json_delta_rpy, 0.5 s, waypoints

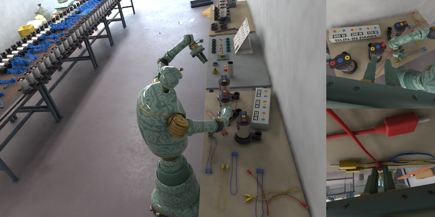R 346 31 26, -70 -9 -71, 12 -99 0, 12. L 450 339 478, 37 -59 -72, -84 -54 1, 19. Base. Camera -113 -1324 1428, 8 79 -61, 96 -23 -17

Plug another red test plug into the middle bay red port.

{"right": {"position": {"x": 2.5, "y": -0.7, "z": 34.8}, "rotation": {"roll": 0.0, "pitch": -0.4, "yaw": 0.1}, "grip": 0.00}, "left": {"position": {"x": -0.2, "y": -0.1, "z": 0.1}}, "base": {"forward": 0.1, "left": 0.3, "turn_left": 0.0}}
